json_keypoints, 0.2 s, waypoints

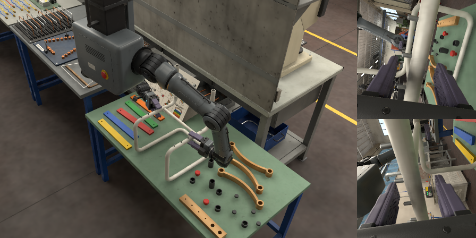R 188 -355 244, -6 100 7, 1 7 -100, 56. L 224 -82 245, -33 -94 -7, 1 7 -100, 56. Base. Camera -913 -1208 1593, 57 49 -66, 67 -74 3
{"right": {"points": [196.0, -474.3, 235.2, 187.9, -357.6, 281.7, 188.5, -352.2, 205.9]}, "left": {"points": [262.6, 31.5, 253.1, 223.8, -78.9, 206.7, 223.2, -84.4, 282.5]}, "base": [0.0, 0.0, 0.000]}

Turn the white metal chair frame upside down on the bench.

{"right": {"points": [195.2, -470.5, 235.9, 187.2, -353.7, 282.1, 187.8, -348.4, 206.3]}, "left": {"points": [261.4, 28.9, 252.9, 222.8, -81.5, 206.3, 222.1, -87.1, 282.1]}, "base": [0.0, 0.2, 0.000]}
